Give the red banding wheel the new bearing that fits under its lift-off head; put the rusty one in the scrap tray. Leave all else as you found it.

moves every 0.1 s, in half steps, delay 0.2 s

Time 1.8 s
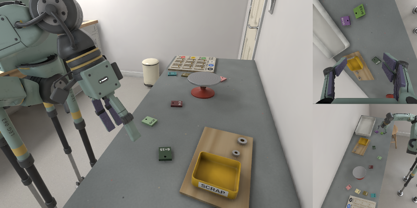C532 R484568333536593489440531574091e379540320

R586508573493482479493
R577506577491482479500
R570506585489482480493e557492500
R563506590489482478500e552486505
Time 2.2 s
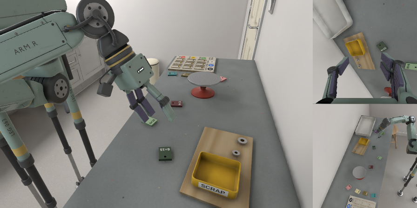C532 R504569350551585490436545562081e394544316

R554506597489482476493e556492504
R544508599489484476500e562500505
R537508602487484478493e569502507
R526508609487484478500e576508510
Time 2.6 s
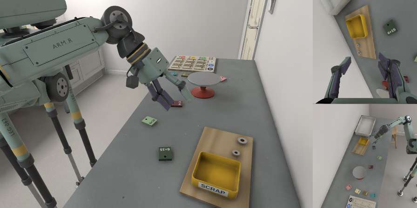C532 R515571370565575490438560550070e407541317

R518506611487484478493e589520511
R510506608485484479500e586508518
R502506610485484479493e592506529
R494506610485486479500e593498539
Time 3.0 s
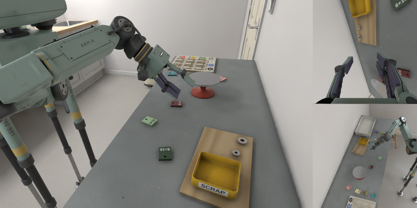C532 R518572390575565491442572538061e424543320

R490506611485488479494e605504548
R486506612485488479500e608498562
R485506608485488481494e600488574
R485506608485488481500e595478587
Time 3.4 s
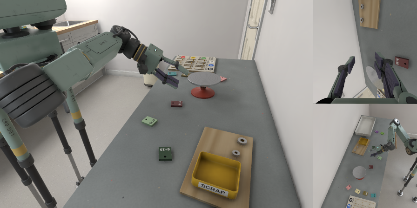C532 R516573416586550492452585523051e445543330

R485506610485488481494
R486508612485488479500e593488613
R485512610485488479496e588500618
R491528600486490474500e576502620
